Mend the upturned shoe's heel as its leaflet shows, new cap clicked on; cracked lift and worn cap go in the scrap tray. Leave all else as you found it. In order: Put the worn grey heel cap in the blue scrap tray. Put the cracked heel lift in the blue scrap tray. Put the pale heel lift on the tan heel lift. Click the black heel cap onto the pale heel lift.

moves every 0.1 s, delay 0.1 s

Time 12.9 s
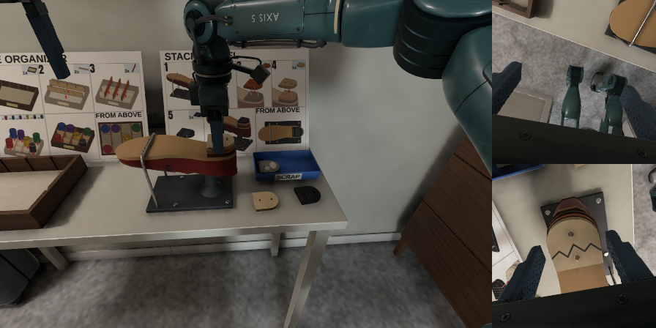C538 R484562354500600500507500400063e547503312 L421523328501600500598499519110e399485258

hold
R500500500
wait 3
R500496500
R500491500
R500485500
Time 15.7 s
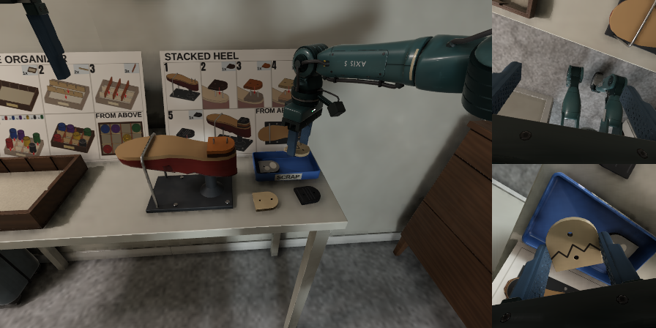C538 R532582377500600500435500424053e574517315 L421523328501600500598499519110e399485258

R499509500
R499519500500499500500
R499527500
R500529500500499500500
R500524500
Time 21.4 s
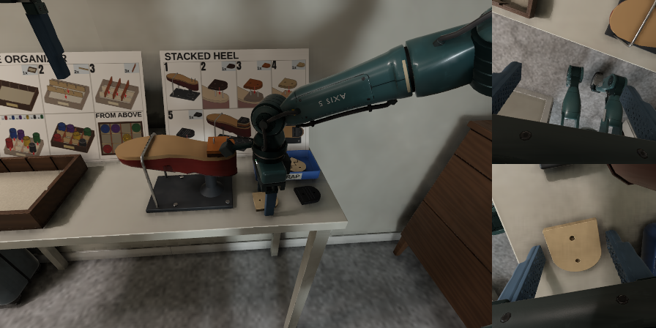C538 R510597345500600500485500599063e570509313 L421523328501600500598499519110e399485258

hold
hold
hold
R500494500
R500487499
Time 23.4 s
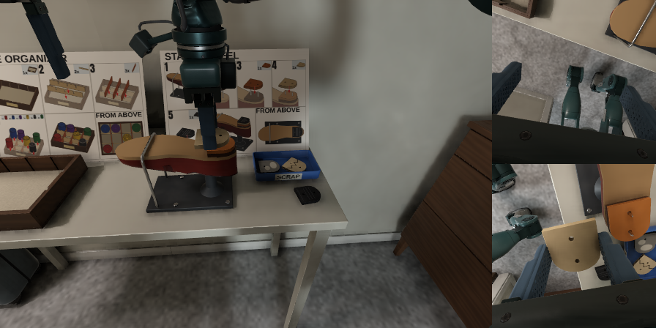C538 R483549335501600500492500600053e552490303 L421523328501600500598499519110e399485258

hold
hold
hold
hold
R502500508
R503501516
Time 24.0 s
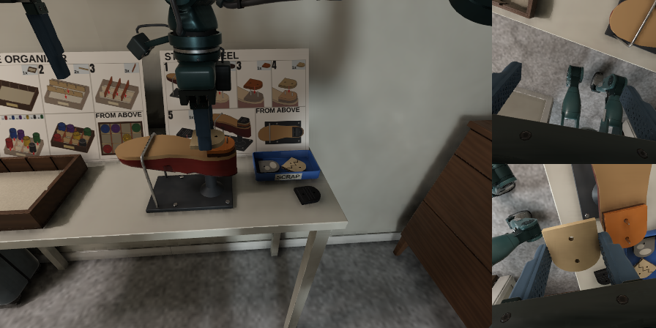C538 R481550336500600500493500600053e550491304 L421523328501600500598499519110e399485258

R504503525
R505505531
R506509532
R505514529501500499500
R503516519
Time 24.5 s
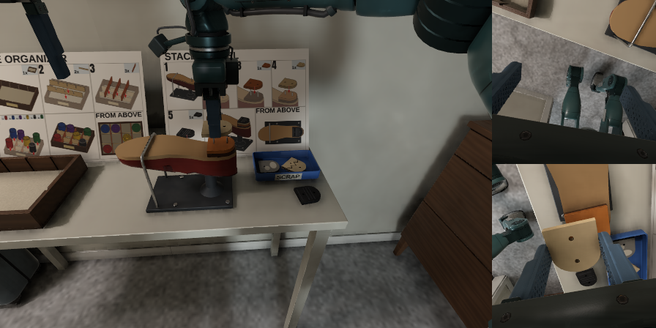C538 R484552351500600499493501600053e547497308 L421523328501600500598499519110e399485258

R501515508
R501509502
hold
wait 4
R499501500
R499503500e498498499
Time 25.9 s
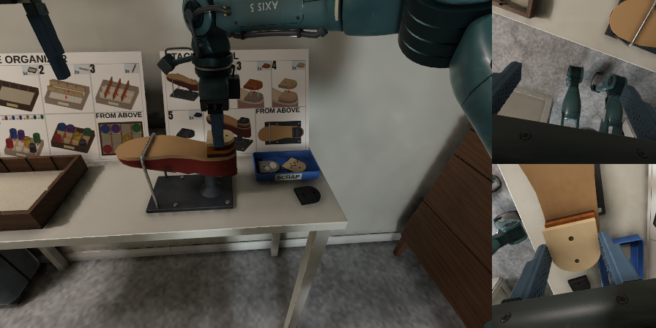C538 R484560354500600500493500600053e545500310 L421523328501600500598499519110e399485258

R500505500
R500505500
R500505500
hold
R500504500
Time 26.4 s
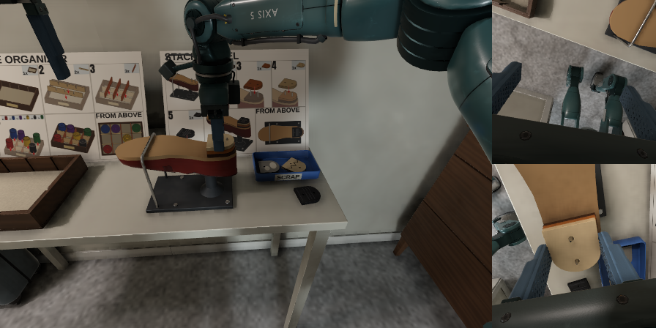C538 R484562354500600500493500600053e546501311 L421523328501600500598499519110e399485258

hold
R500500500500500500500
hold
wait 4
R500500500500500500515
hold
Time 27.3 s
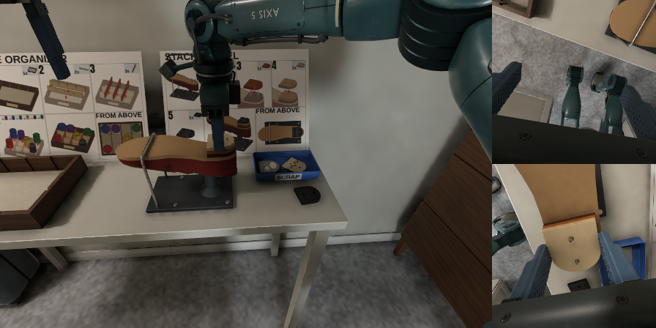C538 R484562354500600500493500600053e546501311 L421523328501600500598499519110e399485258

hold
hold
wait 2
R500496500
R500491500
R500488500
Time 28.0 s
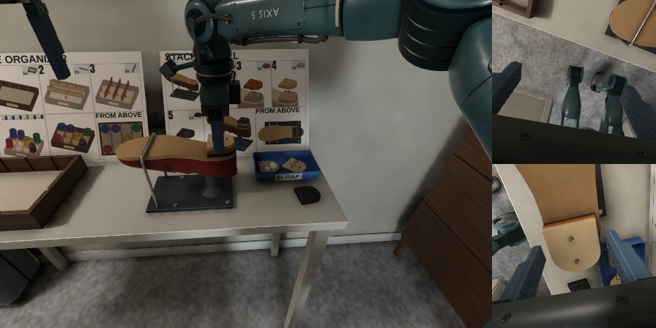C538 R484562354500600500493500600068e546501311 L421523328501600500598499519110e399485258

R502488500
R508488499
R517488498500499500500
R530494497500497500500
R543501496499497500500
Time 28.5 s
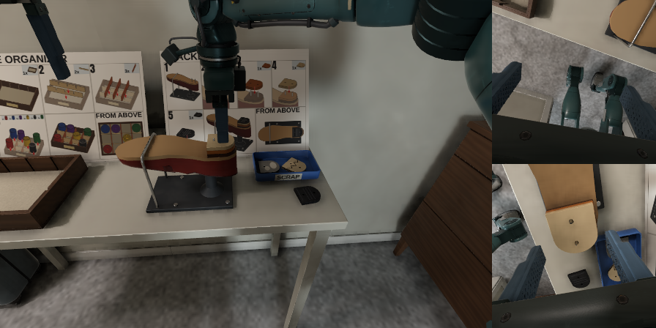C538 R488555353500600501492499600068e549498309 L421523328501600500598499519110e399485258

R549509496499497500500
R550514495500496499500
R548518495500496499500
R548521495500497500500
R546525495499497500500
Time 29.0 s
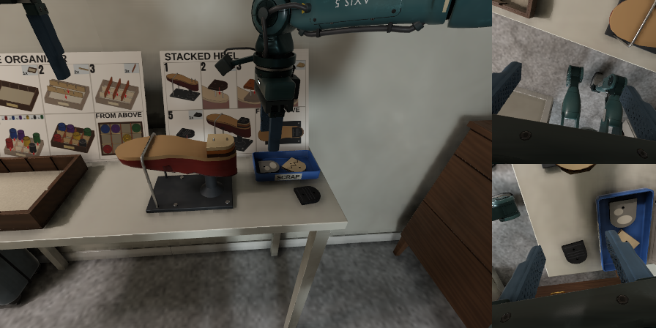C538 R513560351500600500486500599068e573497306 L421523328501600500598499519110e399485258

R543528495499497500500e538519494
R536531496500497500500e533522496
R529533497500497499500e527524498
R518527499500497499500e517521501
R508520499e508515502
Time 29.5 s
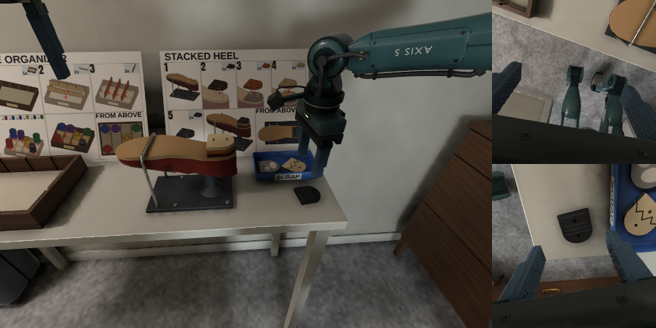C538 R534576349500600500480500598068e592507303 L421523328501600500598499519110e399485258

R502510500500499500500
hold
R500500500
hold
R500501500
R500505501
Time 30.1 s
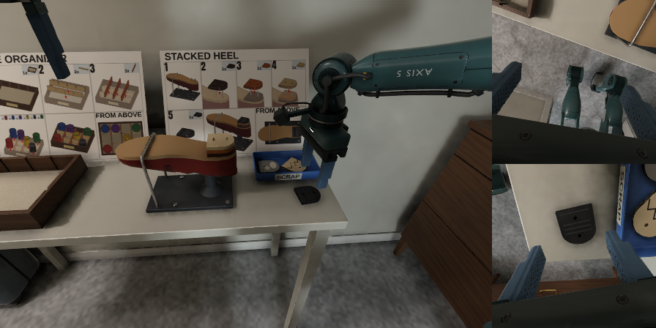C538 R536581349500600500478500598068e594511304 L421523328501600500598499519110e399485258

R501512502
R501520503
R500526502
R500525500
R500521500
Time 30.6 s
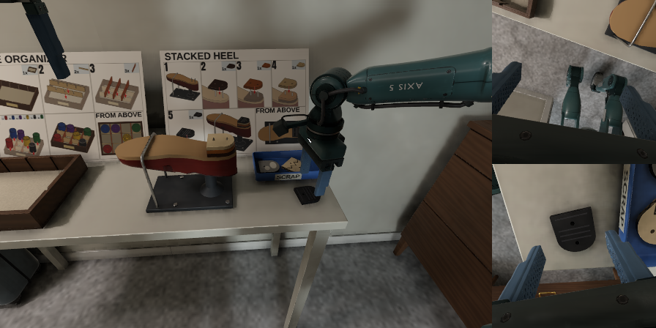C538 R536587350500600500478500598068e594514306 L421523328501600500598499519110e399485258

R500518500
R500514500
R500508500
R500502500
hold
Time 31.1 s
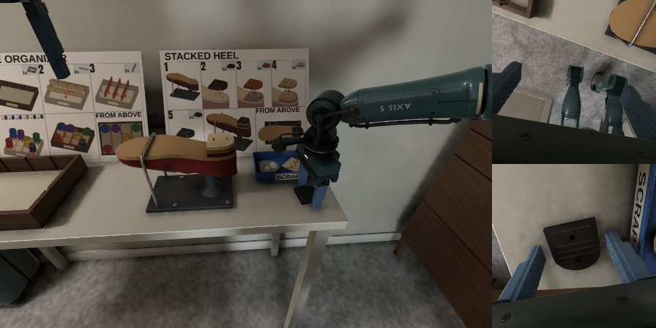C538 R536597350500600500478500598068e593518307 L421523328501600500598499519110e399485258

R500500500500500500476
hold
hold
hold
hold
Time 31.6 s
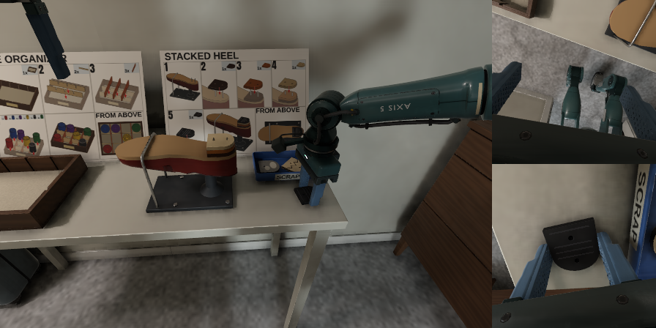C538 R536597350500600500478500598051e593518307 L421523328501600500598499519110e399485258

hold
R500494500500500500493
R500487500500500500504
R499479500
R498472500500501500500
R494461499500502500500
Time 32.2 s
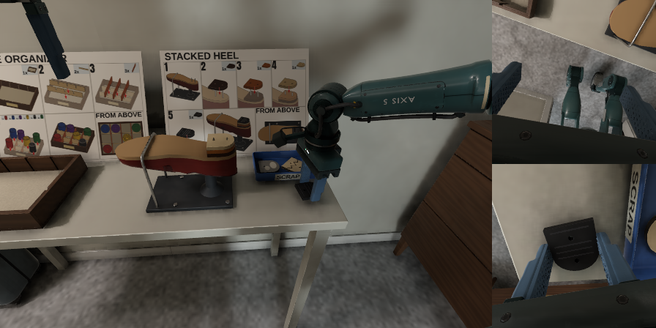C538 R536592350500600500478500598049e593516306 L421523328501600500598499519110e399485258

R488452497500503500500
R481449495500503500500
R474452494499503500500
R467457493499503500500
R461462491500503500500
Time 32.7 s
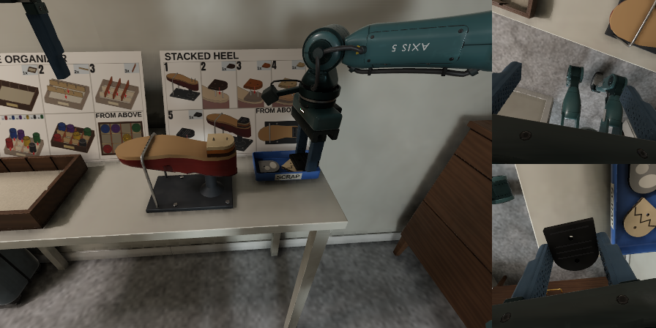C538 R528568348500600500483500599049e589507305 L421523328501600500598499519110e399485258

R456469489500503500500
R452474488500503500500
R449481487500503500500
R448486487500503500500
R450493487500503500500
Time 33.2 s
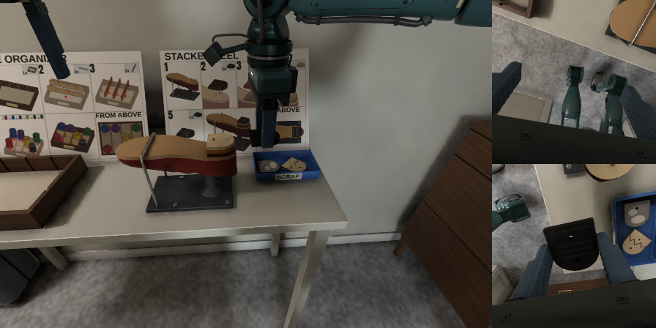C538 R504552342501600500489500599049e571498307 L421523328501600500598499519110e399485258

R453499488500503500500
R465504491
R478506495500501501500
R491505498
hold
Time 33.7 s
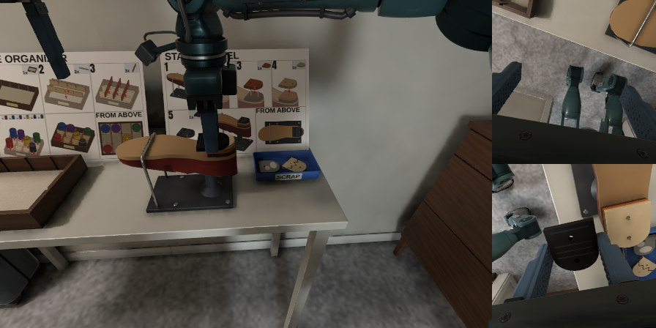C538 R483552336501600499493501600049e553496308 L421523328501600500598499519110e399485258

R500500500
hold
R500500501
R501500507
R502501515
R504502523
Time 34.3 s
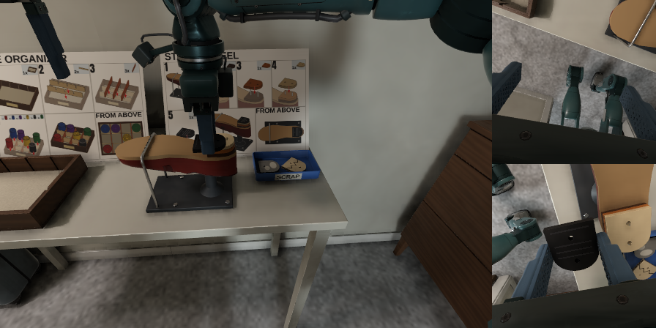C538 R482552337500600500493500600049e552497309 L421523328501600500598499519110e399485258

R505502529
R505504531
R504508528
R503511519
R502511509
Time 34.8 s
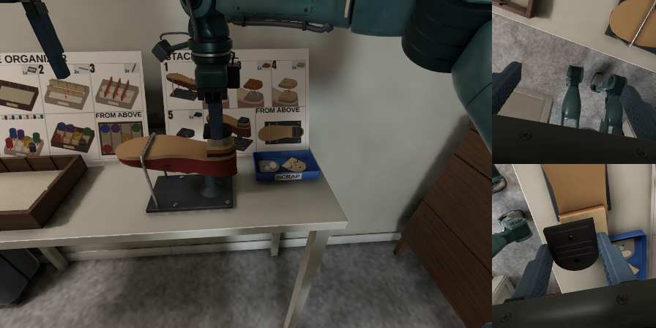C538 R485554352500600499493501600049e548502312 L421523328501600500598499519110e399485258

R501507502
hold
hold
hold
R499500500
R499502501
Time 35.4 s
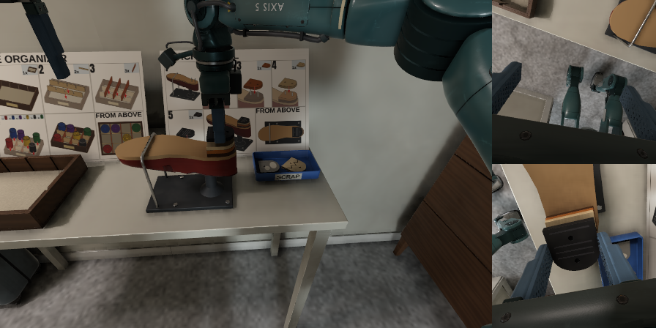C538 R485557354500600500493500600050e548504313 L421523328501600500598499519110e399485258

R499504501
R499505500
R499505500
R500505500
R500505500500500500490
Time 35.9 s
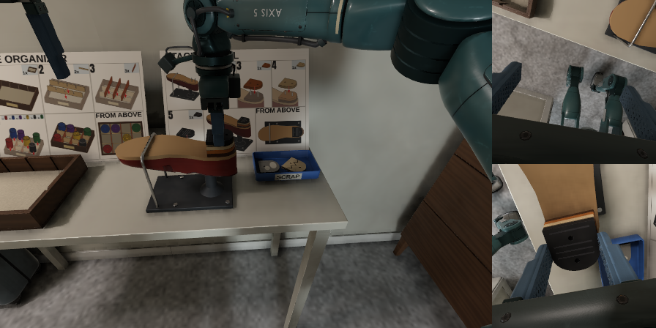C538 R485559354500600499493501600051e547505313 L421523328501600500598499519110e399485258

R500505501
R500507500
R500509500
R500511500
R500513501
R500515501
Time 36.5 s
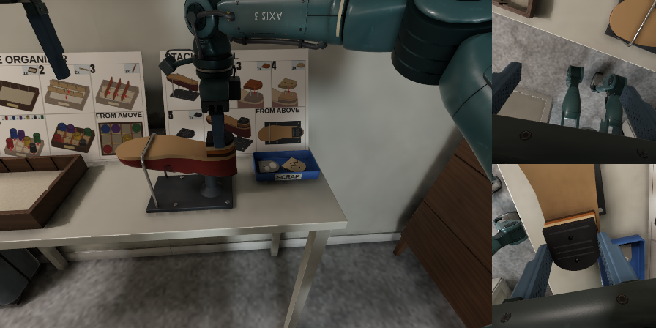C538 R485560354500600500493500600051e548505314 L421523328501600500598499519110e399485259

R500501501
hold
hold
hold
hold
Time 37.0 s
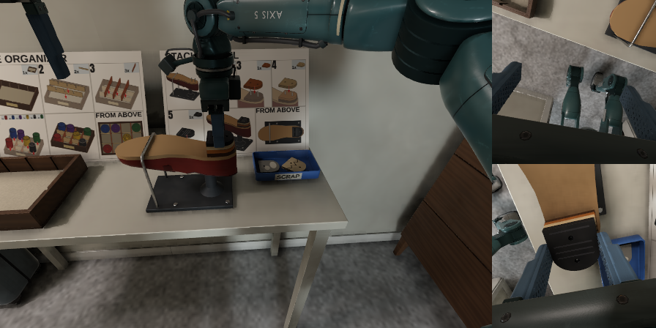C538 R485560354500600500493500600051e548505313 L421523328501600500598499519110e399485258

hold
R500499501
R500498501
hold
hold
hold
R500500500
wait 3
R500500500500500500515
hold
hold
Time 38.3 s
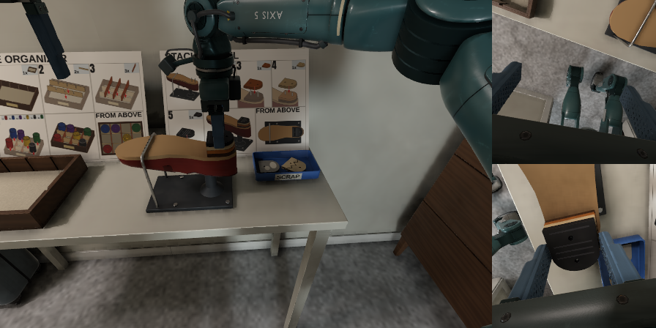C538 R485560354500600500493500600059e548505313 L421523328501600500598499519110e399485258

hold
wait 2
R500495501
R500489501
R500486500
R501486500
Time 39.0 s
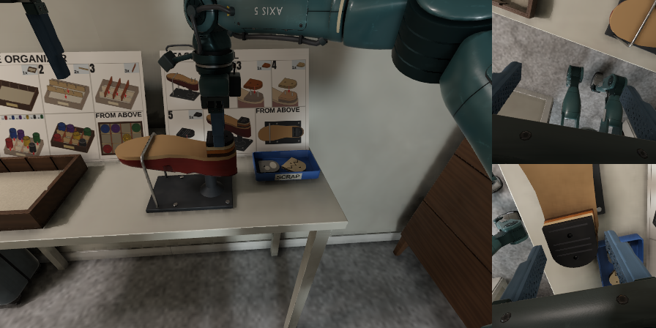C538 R485558354500600500493500600066e548505313 L421523328501600500598499519110e399485258

R505484499
R512481497
R522475494
R531470491
R535470490
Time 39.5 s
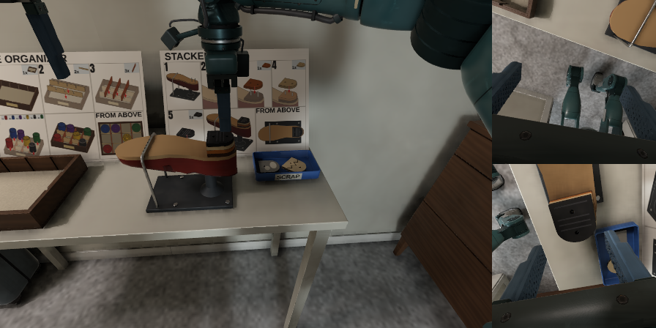C538 R490548353500600500493500600066e552500311 L421523328501600500598499519110e399485258

R534474490
R526481493
R517487495
R508494498
hold
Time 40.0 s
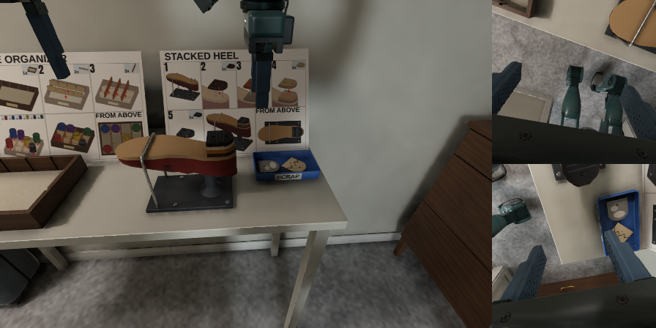C538 R505536348500600500493500600066e566494306 L421523328501600500598499519110e399485258

R500500500
hold
hold
hold
hold
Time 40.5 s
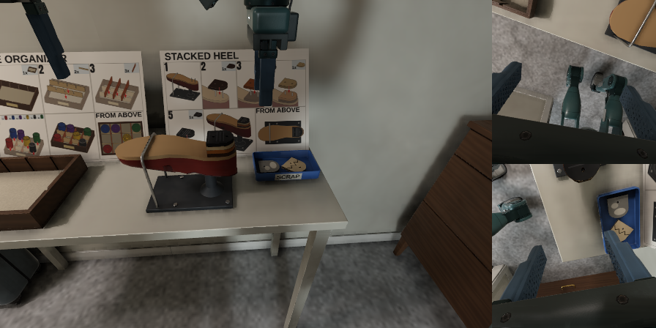C538 R506535348500600500493500600066e566494306 L421523328501600500598499519110e399485258

hold
hold
hold
hold
hold
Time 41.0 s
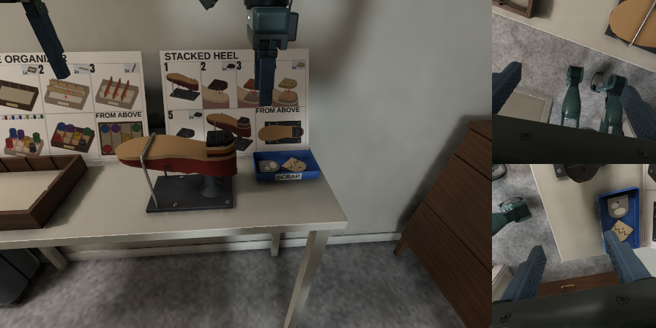C538 R506535348500600500493500600066e566494306 L421523328501600500598499519110e399485258

done
